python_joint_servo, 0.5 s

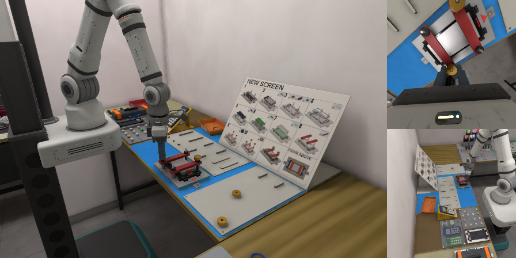R joints 60 27 135 0 19 149, 243 -320 891, 0 0 -100, -49 -87 0, 26. Torso joints 543. Base. Camera -90 -1068 1305, 49 79 -37, 84 -54 -3
arm.servo_j([1.052, 0.469, 2.348, 0.002, 0.324, 2.600])
arm.gripper.move(0.026)
torso.move(0.543)
base.move(0.000, 0.000, 0.000)

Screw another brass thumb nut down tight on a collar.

arm.servo_j([1.052, 0.471, 2.348, 0.002, 0.323, 2.938])
arm.gripper.move(0.041)
